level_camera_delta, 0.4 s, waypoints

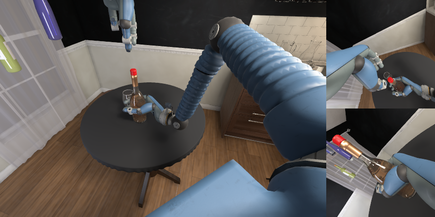R -203 508 630, -99 9 -8, -8 0 100, 20, tips 27 50 195, 37 108 197, 7 85 197, -22 96 193. L -141 164 632, 0 100 0, 10 0 -100, 60, tips 27 -32 197, 42 -118 199, 11 -118 199, -19 -64 106. Camera 616, 0 64 77, 100 0 0

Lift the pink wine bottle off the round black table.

R501500501500500500485t501522494i500490499m500493497r500499500 L500499498500500500501t500500500i500500500m500500500r501500501
